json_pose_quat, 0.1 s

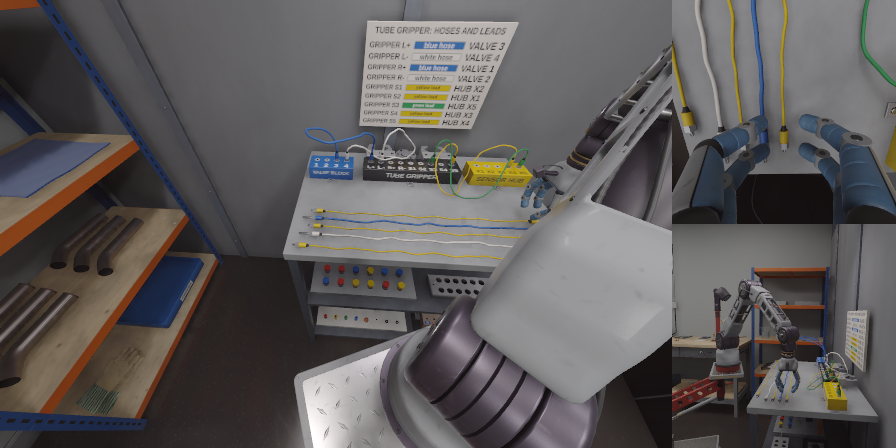R 556 -525 53, 1 2 -100, 93 -36 0, 34, tips 18 -25 147, 18 25 147, -18 25 146, -18 -25 146. Camera 287 166 500, 64 -20 -74, -30 -95 0
{"arm": {"position": [0.556, -0.525, 0.053], "rotation": [0.007, -0.824, -0.566, -0.011], "gripper": 0.034, "thumb": [0.018, -0.025, 0.147], "index": [0.018, 0.025, 0.147], "middle": [-0.018, 0.025, 0.146], "ring": [-0.018, -0.025, 0.146]}}

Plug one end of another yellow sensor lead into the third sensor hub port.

{"arm": {"position": [0.559, -0.524, 0.035], "rotation": [0.006, -0.824, -0.566, -0.011], "gripper": 0.024, "thumb": [0.018, -0.021, 0.147], "index": [0.018, 0.020, 0.147], "middle": [-0.018, 0.021, 0.146], "ring": [-0.018, -0.021, 0.146]}}
